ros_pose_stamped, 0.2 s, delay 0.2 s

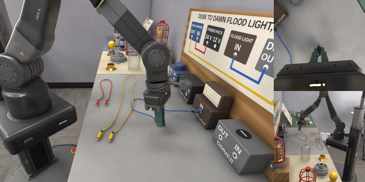R 526 222 837, 20 4 -98, 18 -98 0, 10. Base. Camera 705 -166 1178, -52 71 -48, 79 62 5
pose: {position: {x: 0.5262, y: 0.2218, z: 0.8372}, orientation: {x: -0.990, y: -0.092, z: -0.103, w: 0.009}}
gripper: {position: 0.0105}
base: {forward: 0.0000, left: 0.0000, turn_left: 0.000}

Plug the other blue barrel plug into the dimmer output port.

pose: {position: {x: 0.6219, y: 0.2454, z: 0.8345}, orientation: {x: -0.942, y: -0.319, z: -0.094, w: 0.032}}
gripper: {position: 0.0003}
base: {forward: -0.0001, left: 0.0000, turn_left: 0.000}
